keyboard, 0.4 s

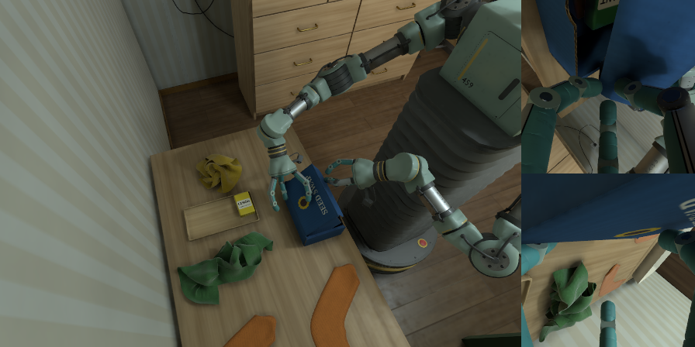R 84 827 413, 25 64 -73, 16 -77 -62, 104, tips 0 -60 147, 52 30 147, -52 30 147. L 220 802 484, -77 59 24, -51 -35 -79, 16, tips 0 16 147, 14 -8 146, -14 -8 147. Base. Camera 935, -1 85 53, 100 1 0

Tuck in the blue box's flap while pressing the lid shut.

R> d6 r1 w3 k2 q4 j5 x1 thumb 0 1 -1 L> a3 f15 s2 i6 q4 l2 thumb 0 0 -1
